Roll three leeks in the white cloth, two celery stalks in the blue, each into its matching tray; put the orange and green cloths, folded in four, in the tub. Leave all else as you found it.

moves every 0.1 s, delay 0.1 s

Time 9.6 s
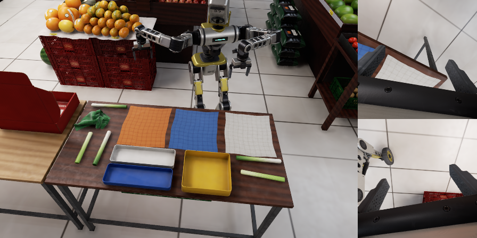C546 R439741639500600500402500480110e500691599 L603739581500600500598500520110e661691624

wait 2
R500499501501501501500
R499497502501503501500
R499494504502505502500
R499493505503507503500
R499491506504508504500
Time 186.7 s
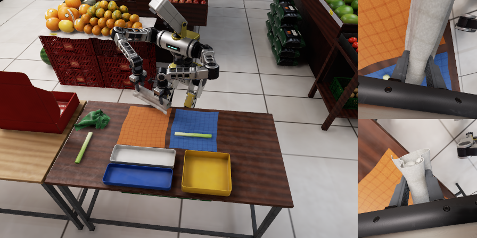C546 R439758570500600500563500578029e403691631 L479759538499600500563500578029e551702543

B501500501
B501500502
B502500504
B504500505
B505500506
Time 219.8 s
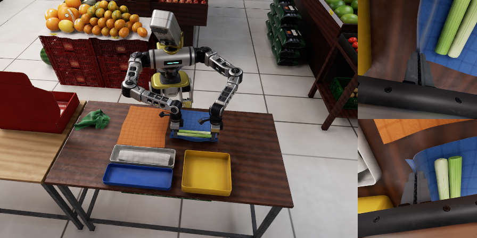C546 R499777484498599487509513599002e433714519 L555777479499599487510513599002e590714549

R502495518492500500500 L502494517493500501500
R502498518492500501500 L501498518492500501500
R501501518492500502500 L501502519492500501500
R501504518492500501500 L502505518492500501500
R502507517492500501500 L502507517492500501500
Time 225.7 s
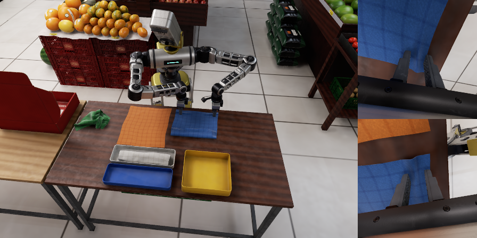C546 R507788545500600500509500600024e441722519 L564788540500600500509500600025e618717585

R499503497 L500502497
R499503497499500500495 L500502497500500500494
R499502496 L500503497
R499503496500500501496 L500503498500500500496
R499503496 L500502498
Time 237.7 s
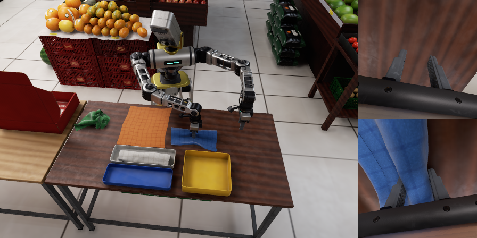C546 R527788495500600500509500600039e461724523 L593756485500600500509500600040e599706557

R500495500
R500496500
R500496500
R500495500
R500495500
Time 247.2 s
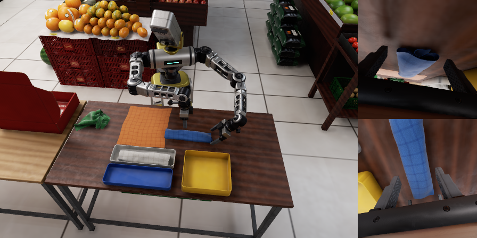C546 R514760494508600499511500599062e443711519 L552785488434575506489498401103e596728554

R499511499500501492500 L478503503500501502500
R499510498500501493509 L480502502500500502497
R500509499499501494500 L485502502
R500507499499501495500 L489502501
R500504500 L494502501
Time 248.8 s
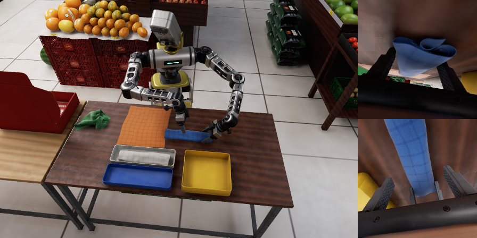C546 R513766493522598498513499599090e434717519 L541787489432573506489498401075e595729554

L500500500500500500490
L500500500500500500490
L500500500500500500497
hold
L500500500500500500490
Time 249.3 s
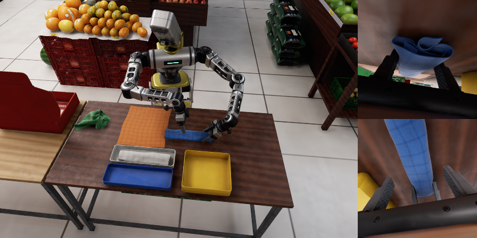C546 R513766493522598498513499599090e434717519 L541787489432573506489498401062e595729554

L500500500500500500490
L500500500500500500497
hold
hold
hold
L500500500500500500490
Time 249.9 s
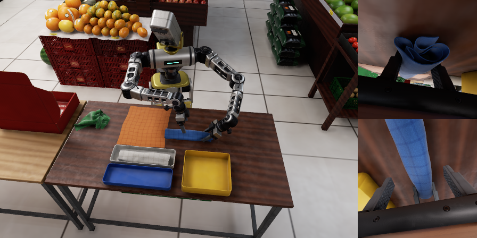C546 R513766493522598498513499599090e434717519 L541787489432573506489498401049e595729554

L500500500500500500490
L500500500500500500490
L500500500500500500490
L500500500500500500490
L500500500500500500490
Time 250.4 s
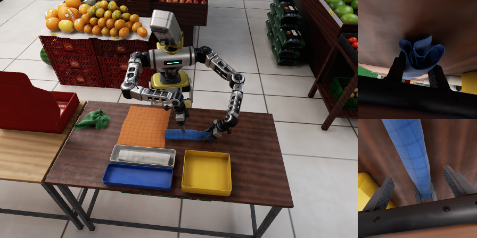C546 R513766493522598498513499599090e434717519 L541787489432573506489498401036e595729554

L500500500500500500490
hold
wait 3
L500498500500500499500
L500496500500500497500
L500493499499500496500
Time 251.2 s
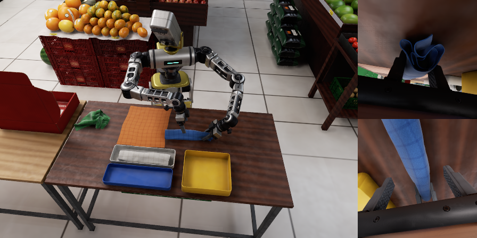C546 R513766493522598498513499599090e434717519 L541786489433574506489498401036e595728554

L499491499499500496500
L499491500499500495500
L499490500499500495500
L499490500500500495500
L499491500500500495500
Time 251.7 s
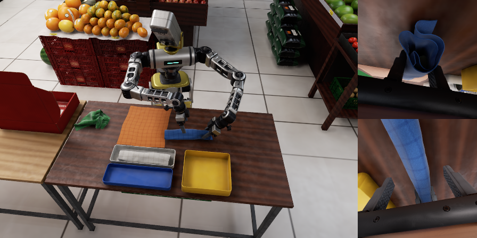C546 R513766493522598498513499599090e434717519 L540782489439579505488497401036e596724554

L498491501500501495500
L499491500499501495500
L498492500499500495500
L498493500500500496500
L499495500500500497500
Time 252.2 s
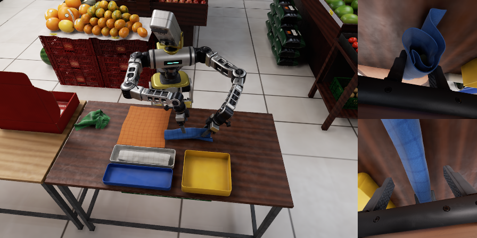C546 R513766493522598498513499599090e434717519 L539777489448585505488498401036e595719553

L499496500500500498500
hold
hold
hold
hold
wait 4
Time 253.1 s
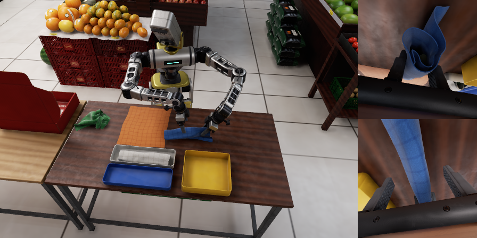C546 R513766493522598498513499599090e434717519 L539775489450586505488498401036e595718552

hold
hold
hold
hold
hold
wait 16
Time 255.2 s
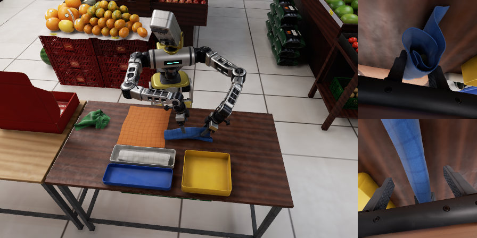C546 R513766493522598498513499599090e434717519 L539775489450586505488498401036e595718552

hold
hold
hold
hold
hold
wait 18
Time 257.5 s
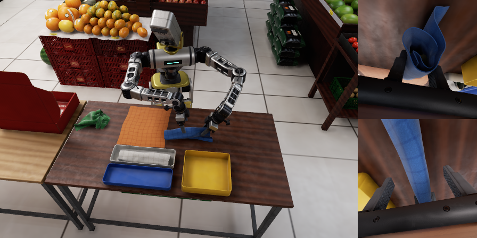C546 R513766493522598498513499599090e434717519 L539775489450586505488498401036e595718552

hold
R502507499
R505514498
R507520498
R507523499
R507525499
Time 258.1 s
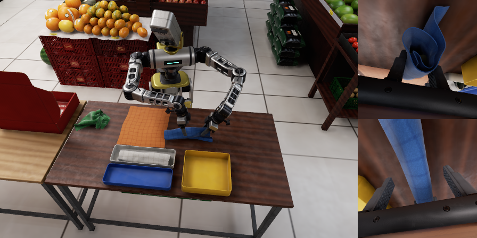C546 R516774492522598498513499599090e436721519 L539775489450586505488498401036e595718552

R507525499
R506523500
R504520500
R503515500
R502511500
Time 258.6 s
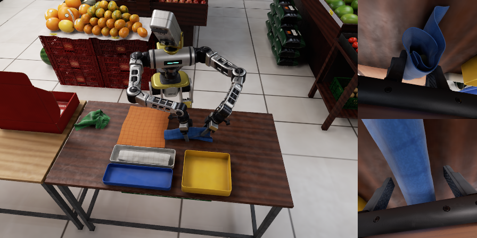C546 R519786492522598498513499599090e440727520 L539775489450586505488498401036e595718552

R501506500
hold
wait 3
R500500500500500500487
hold
R500500500500500500484
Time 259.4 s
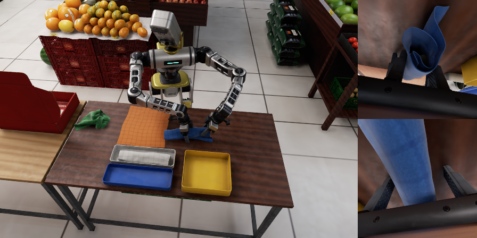C546 R519788492522598498513499599077e440727520 L539775489450586505488498401036e595718552

hold
R500500500500500500487
hold
hold
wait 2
R500500500500500500460
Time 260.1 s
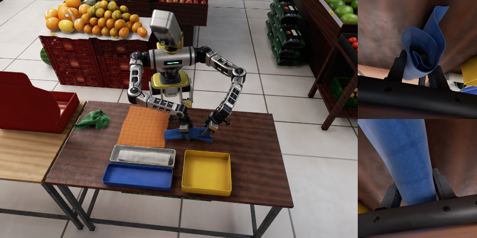C546 R519788492522598498513499599050e440727520 L539775489450586505488498401036e595718552

R500500500500500500460
R500500500500500500490
R500500500500500500490
R500500500500500500490
hold
hold
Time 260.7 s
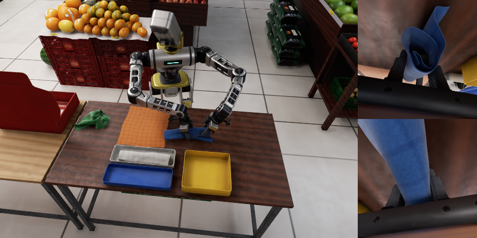C546 R519788492522598498512500599036e440727520 L539776489450586505487498401036e595718552

hold
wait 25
L500500500500500500540
L500500500500500500540
R500500500500500500490 L500500500500500500540
R500500500500500499490 L500500500500500500522
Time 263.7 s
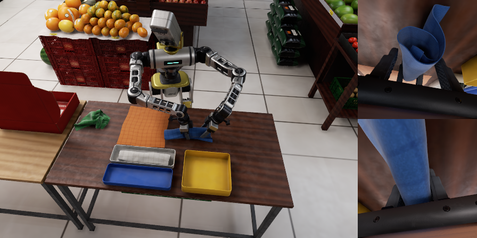C546 R519788492522598498512500599036e440727520 L539776489450586505487498401076e595718552

R500499500500500499490
R500499500
hold
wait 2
R500498500501500502500 L505496500500500501500
R500496500501500504500 L511492499500500502500
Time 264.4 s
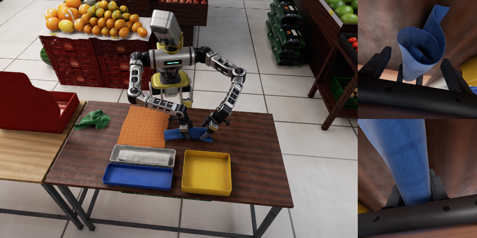C546 R519788492522597498513499599036e440727520 L539775489450586505487498401090e595718553

R500494500500499505500 L517489498500499503500
R499492500500499506500 L520488497500499504500
R499491500500499506500 L522491497500500504500
R499491500501499506500 L523496497501500504500
R499491500501499505500 L523499498501500505500
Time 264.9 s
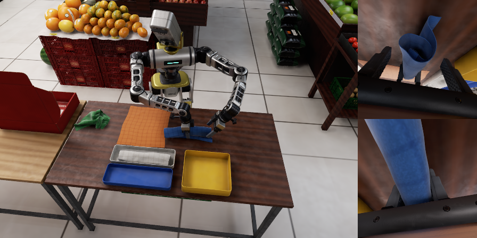C546 R519784492512599499511500599036e446724520 L549770488444583505488498401090e598718555

R498491499500499505500 L523500498500500505500
R498492500500499505500 L523500497500500505500
R498492500500500504500 L523500497501500505500
R498493499500500504500 L521501498501500504500
R498494499501499504500 L518500498500500504500
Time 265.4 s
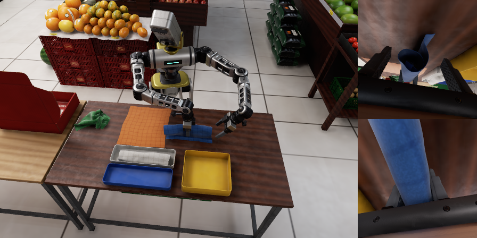C546 R518779492504600499510500599036e450720520 L562770487437577506488498401090e598721555

R499495500 L514500498500500503500
R499496500500500502500 L510500499500500502500
R499497500
L502500500
hold
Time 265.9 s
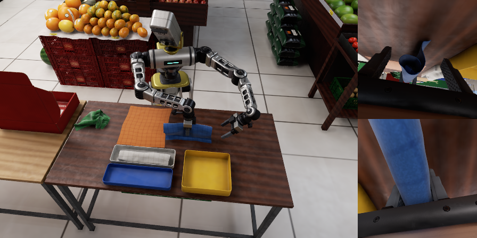C546 R517777492500600500509500600036e451719520 L568770486433574506489497401090e597722554

hold
hold
R500496500 L502496500498504498500
R499492500 L504492500495508497500
R498487499 L505489500492511496500
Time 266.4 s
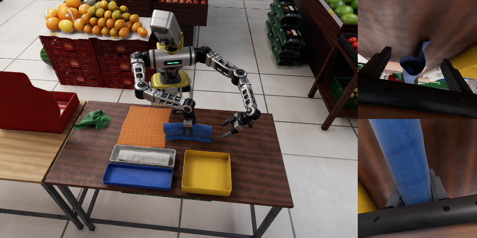C546 R517776491500600500509500600036e451718520 L569768486435576507483494402090e596720554

R497485499 L505488501491513495500
R496485499 L505487501490514494500
R495486498 L505487502490515494500
R495487497 L505488503490515494500
R494487497 L505489503490514495500
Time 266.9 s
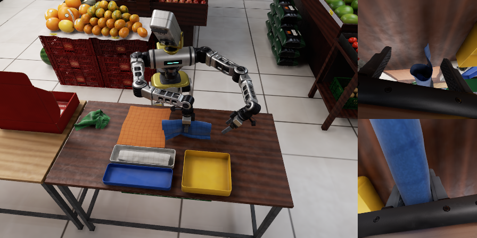C546 R515768490500600500509500600036e449714520 L572762487446584508456480413090e597715555

R493488498 L504490503491514495500
R493490498 L503490504490514494500e506488505
R493492497 L502492504490514494500
R492492497 L502493505491515495496
R491493497 L500494505492516496500
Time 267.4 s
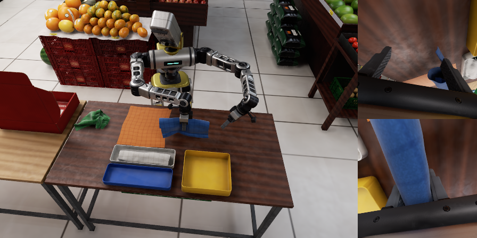C546 R511763489500600500509500600036e446712519 L573757489457590505431471433086e601710558

R490495496 L499495505493516496497
R489495495 L499496507494517496500
R487495495 L499496508495517496496
R485495495 L498495509495517496500
R484496495 L497495510495517496496
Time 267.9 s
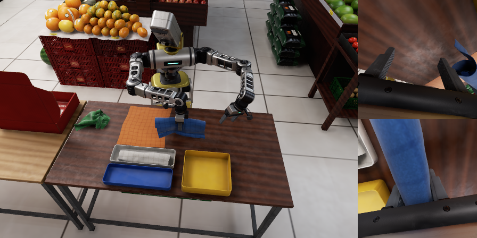C546 R504760486500600500509500600036e440711519 L572754493466594507412471462079e602708560

R483496494 L497496511495517496500
R482496493 L496497511495517496496
R481496493 L496497512495517496500
R480496493 L496497512494517496496
R480497493 L496497512494517496500
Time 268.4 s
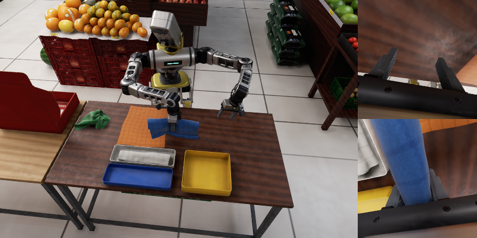C546 R494759483500600500509500600036e432710519 L570752499476597506403476496067e605707564

R480498492 L496498512495517496496
R481498492 L495498511496517497500
R481498492 L495498511495516497496
R482499492 L496499511495517496500
R482499492 L496500510496517496497
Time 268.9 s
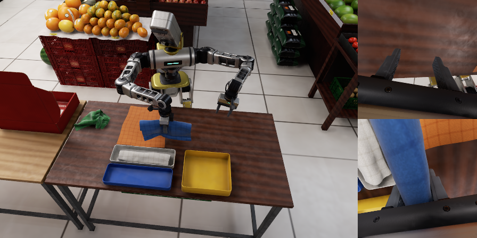C546 R483758478500600500509500600036e425710520 L568751506485599502406485529059e608706568

R483500492499500500500 L496500509497517497500
R483500492 L496500509498518498497e502496503
R483500492499500500500 L496499509499518498500
R483499492 L496500509499518498497
R483500492499500500500 L495501509499518498500
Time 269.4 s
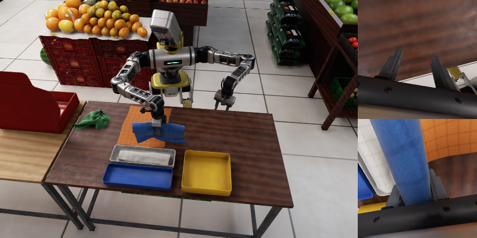C546 R474758474500600499509501600036e419710521 L566751510491600502421491560050e609705570

R483499491498500500500 L495500508499518497497
R483499491 L495500508498518497500
R483499491499500501500 L495500508498518498496
R484500490499500501500 L495500508499518498500
R484500490498500500500 L495500508499518498500
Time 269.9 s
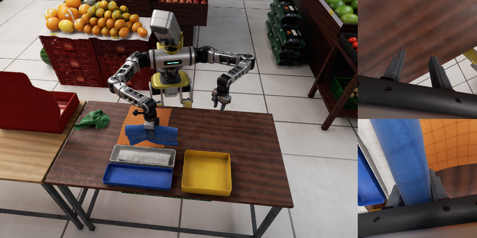C546 R466758469499600497509503600036e416710522 L563751514496600502443496582043e609705570

R484500491 L495500507499516498500
R487499493 L496500506499514498497
R490499494 L497500505499511498500
R493499496499500500500 L498500503500508499500
R496499498
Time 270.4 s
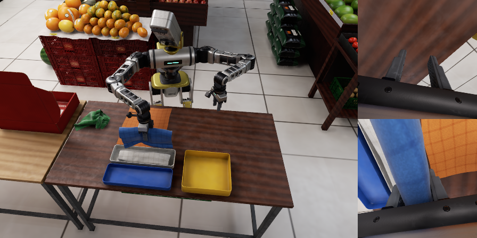C546 R458758465500600495509505599036e413710523 L561751518500600500466500594040e610705570

L499500501500501500500
hold
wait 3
R501500501
hold
hold
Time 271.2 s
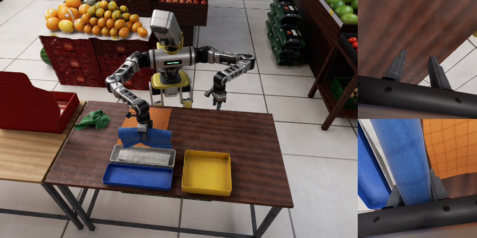C546 R458758465500600494509506599036e412710523 L561751518500600500468500595040e610705570

hold
hold
hold
hold
hold
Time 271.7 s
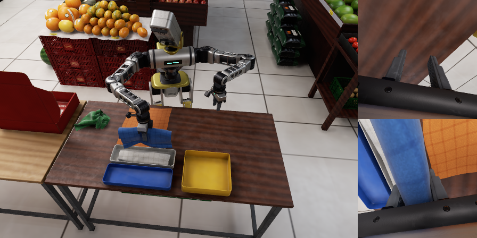C546 R458758465500600494509506599036e412710523 L561751518500600500468500595040e610705570

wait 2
R499500500 B500500501
L501500500 B500500502
R498499501500501500500 L502500501 B500500504
R497499501 L502500502500499500500 B500500506
R496499501 L502500502 B500500508
R494500501500501500500 L503499502500499500500 B500500509
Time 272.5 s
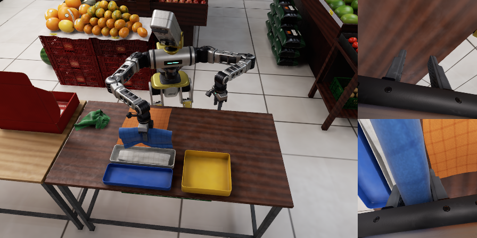C546 R459758465500600494509506599036e412710523 L563751520500600500466500594040e610705572

R492500502500502500500 L503500502 B500500510
R490499502500502500500 L502500502 B500500512
R490499502500502500500 L502500502500499500500 B500500514
R488499502500502500500 L503500502 B500500515
R486499503501503500500 L502500502 B500500516
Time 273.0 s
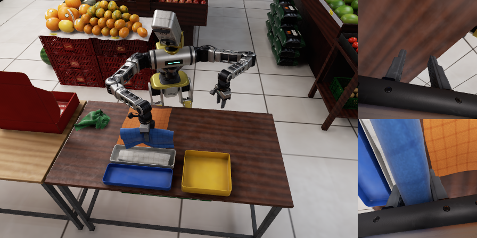C546 R461758464500600494507506600036e413710521 L569751524500600500461500592040e613705579

R485500504501503500500 L501500502500499500500 B500500518
R484500504500503500500 L502500502 B500500519
R482499504500503501500 B500500520
R481499504500504500500 L502500501 B500500521
R480500504500504500500 L502500501 B500500522
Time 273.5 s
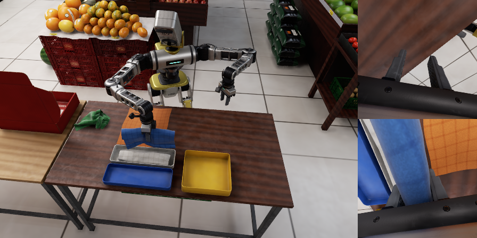C546 R463758464500600495506505600036e412711518 L576751531500600500453500588040e616706589

R479500504500504500500 L501500502500499500500 B500500522
R478499505500504500500 B500500522
R477499505500504500500 B500500523
R476499505500505500500 L501500501 B500500524
R476500505500505500500 B500500524
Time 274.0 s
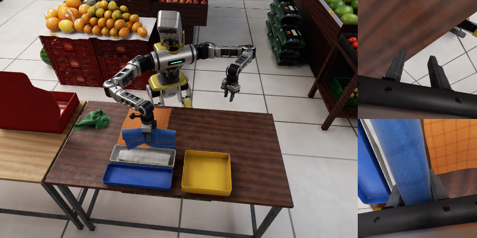C546 R464758464500600495505505600036e411711515 L583751539500600500445500584040e618706600

R476500505500504501500 B500500524
R476500504500505501500 B500500524
R475499505500505500500 B500500524
R475499505501505500500 B500500524
R475499505501505500500 B500500523
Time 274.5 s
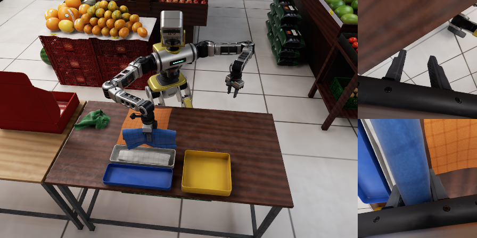C546 R464758464500600494505506600036e410712513 L590751548500600500438500578040e618706613

R476500505500504500500 B500500522
R476500505500504500500 L500499499 B500500522
R477500505500505500500 L499499499 B500500521
R478499505500505500500 L499500499 B500500520
R478499504500504500500 L499500499 B500500519
